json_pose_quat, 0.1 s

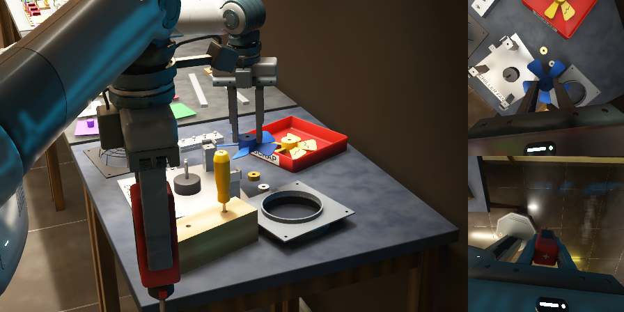R 367 -332 357, 0 0 -100, 17 -99 0, 42. L 517 430 145, 1 0 -100, 99 -15 1, 38. Base. Camera 422 -1021 777, 4 91 -42, 100 -6 -3
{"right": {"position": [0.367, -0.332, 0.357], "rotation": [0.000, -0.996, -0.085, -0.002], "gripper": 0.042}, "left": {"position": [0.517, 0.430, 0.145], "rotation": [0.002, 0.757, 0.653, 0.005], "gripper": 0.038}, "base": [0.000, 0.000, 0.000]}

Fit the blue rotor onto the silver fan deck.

{"right": {"position": [0.367, -0.332, 0.358], "gripper": 0.031}, "left": {"position": [0.448, 0.448, 0.150], "rotation": [0.000, 0.757, 0.653, 0.000], "gripper": 0.001}}
